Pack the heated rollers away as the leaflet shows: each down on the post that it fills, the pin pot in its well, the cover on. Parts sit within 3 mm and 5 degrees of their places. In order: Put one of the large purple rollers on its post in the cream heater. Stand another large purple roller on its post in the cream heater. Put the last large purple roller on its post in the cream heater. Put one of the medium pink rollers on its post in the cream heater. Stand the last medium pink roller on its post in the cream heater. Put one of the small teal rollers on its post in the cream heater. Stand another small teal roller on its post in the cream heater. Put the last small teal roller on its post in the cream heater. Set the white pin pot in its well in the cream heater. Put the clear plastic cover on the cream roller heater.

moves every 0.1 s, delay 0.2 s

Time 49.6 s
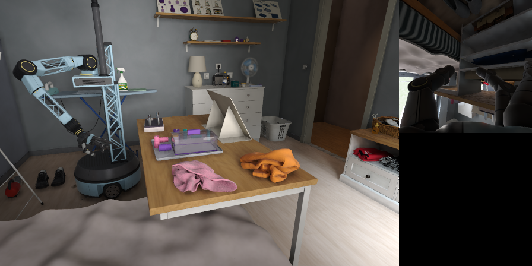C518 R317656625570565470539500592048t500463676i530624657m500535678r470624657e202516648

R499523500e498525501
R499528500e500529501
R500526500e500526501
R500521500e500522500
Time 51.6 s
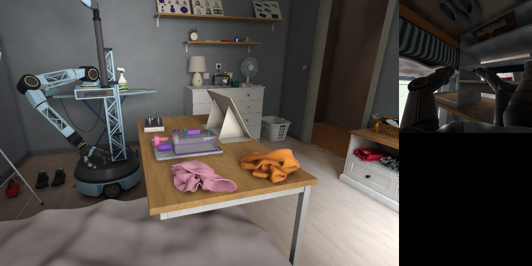C518 R316681625570565470539500592048t500463676i530624657m500535678r470624657e203540648

Re526487489
Re525487490
R501499500e528488490
Re527488491
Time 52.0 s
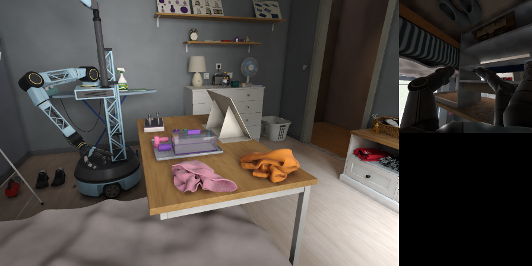C518 R316681625570564470539500592048t500463676i530624657m500535678r470624657e211535644

Re529488491
Re530488491
Re532489492
Re532488493
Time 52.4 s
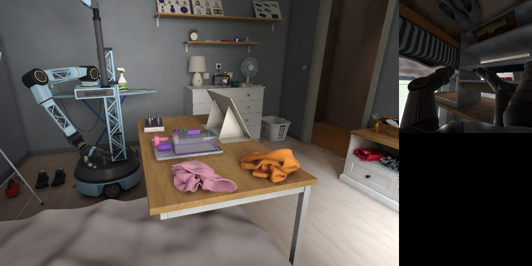C518 R317681625570564470539500592048t500463676i530624657m500535678r470624657e222530640

Re532492494
R506500500499500499500e532495495
R513500500499499498500e527500496
R525501501498496497500
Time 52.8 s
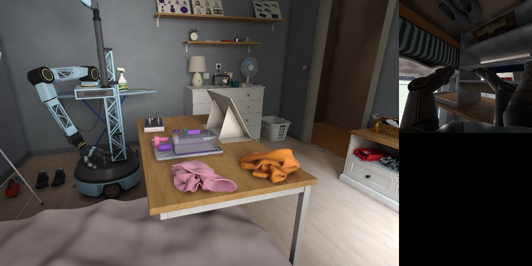C518 R317681625571564470539500592048t500463676i530624657m500535678r470624657e234526638

R534500501498494495500
R545504505497491492500
R552502506496488489500
R554503510496486487500
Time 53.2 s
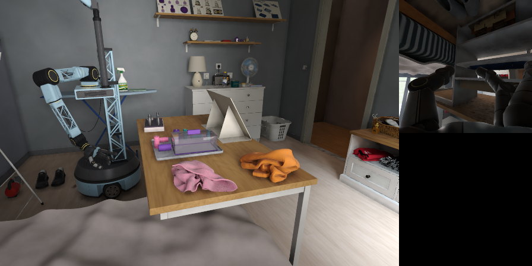C518 R328681626576560473534500594048t500463676i530624657m500535678r470624657e243528636

R554503511497485486500
R552503513497486486500
R553502515498486486500
R550502516498488488500
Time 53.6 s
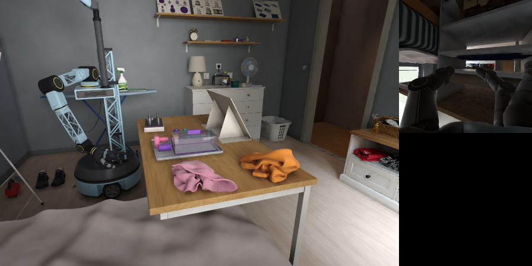C518 R347682630587546484518500598048t500463676i530624657m500535678r470624657e249540637

R544502515499490490500
R532502513500494493500e529516504
R522501510500496496500e531506503
R512500506e524500502
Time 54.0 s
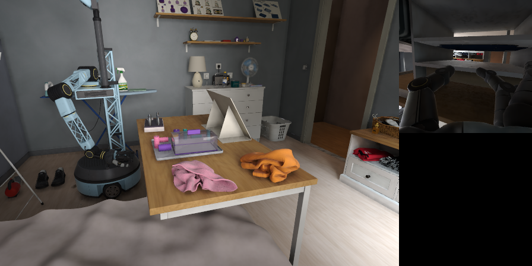C518 R366682636595531499501500600048t500463676i530624657m500535678r470624657e260552638

R505499502
hold
hold
hold
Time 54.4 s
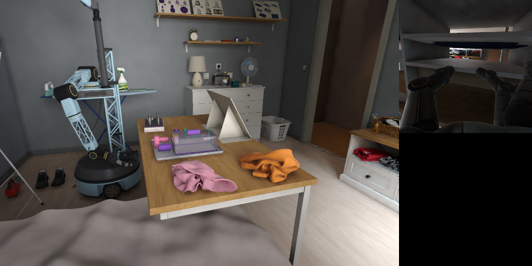C518 R372683639596528503497500600048t500463676i530624657m500535678r470624657e269553640

R500501500
R500504500e500505500
R500507500e500509500
R500511500e500512500
R500514500e500515500
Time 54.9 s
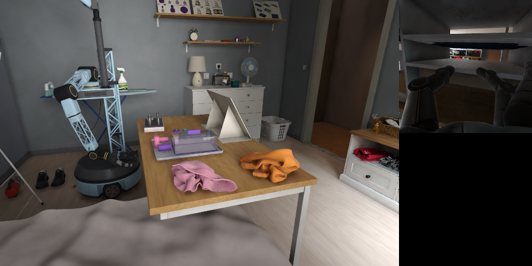C518 R372684639596528503497500600048t500463676i530624657m500535678r470624657e269554640

R500518501e500519500
R499521500e500522500
R500524500e501525501
R500525500e501525501
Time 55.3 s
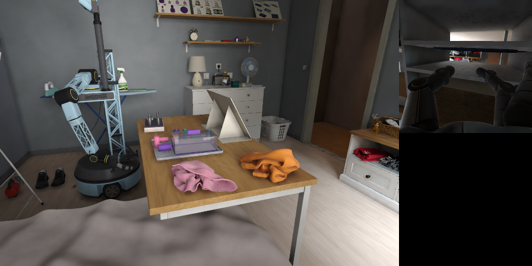C518 R372690639596528503497500600048t500463676i530624657m500535678r470624657e269560640

R500523501e501524501
R499519500e500520500
R500518500e500520500
R500518500e500519500
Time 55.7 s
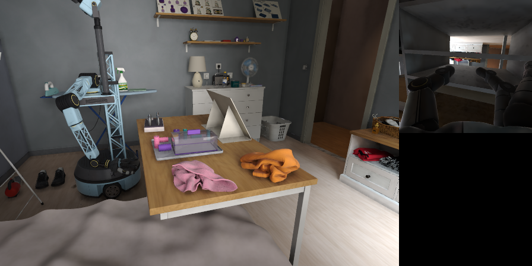C518 R372700639596528503497500600048t500463676i530624657m500535678r470624657e270570640

R500519501e500520500
R500518500e500519500
R500517500e500518500
R500515500e500516500
